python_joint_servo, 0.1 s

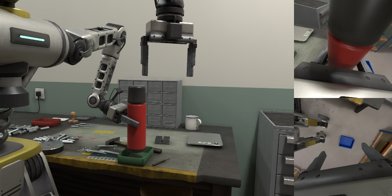R joints 124 -19 -107 59 -48 86 129, 389 156 1105, -1 -1 -100, 85 53 -2, 110. L joints -21 110 -81 122 93 83 -13, 212 462 900, 93 -3 -35, -3 -100 -1, 74. Torso joints 424. Camera 520 -464 1112, -28 95 -12, 96 29 1
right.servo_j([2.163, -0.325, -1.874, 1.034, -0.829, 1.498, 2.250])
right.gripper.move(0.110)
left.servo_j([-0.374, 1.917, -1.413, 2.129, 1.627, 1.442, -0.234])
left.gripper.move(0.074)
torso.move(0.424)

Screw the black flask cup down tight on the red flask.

right.servo_j([2.164, -0.321, -1.874, 1.040, -0.830, 1.495, 2.252])
left.servo_j([-0.370, 1.840, -1.395, 2.073, 1.631, 1.417, -0.246])
left.gripper.move(0.062)
